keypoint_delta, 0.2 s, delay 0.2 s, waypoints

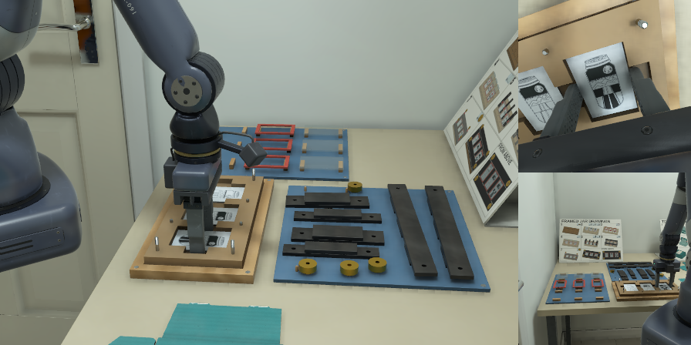R -89 456 832, -1 100 0, -11 0 -99, 55. Base. Camera 480, -1 40 92, 100 2 0

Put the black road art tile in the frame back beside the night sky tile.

R500500501502501509499500488 B501500500
